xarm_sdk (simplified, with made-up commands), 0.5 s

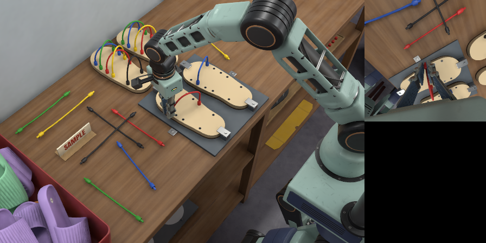R 535 112 77, -2 -6 -100, 96 -28 0, 10. Base. Camera -46 761 1191, 38 -46 -80, -77 -63 0
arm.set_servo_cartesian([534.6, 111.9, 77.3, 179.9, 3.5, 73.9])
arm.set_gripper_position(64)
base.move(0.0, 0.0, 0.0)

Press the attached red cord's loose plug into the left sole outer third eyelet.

arm.set_servo_cartesian([532.7, 98.4, 74.2, 180.0, 28.5, 75.7])
arm.set_gripper_position(0)
base.move(-0.1, 0.0, 0.0)
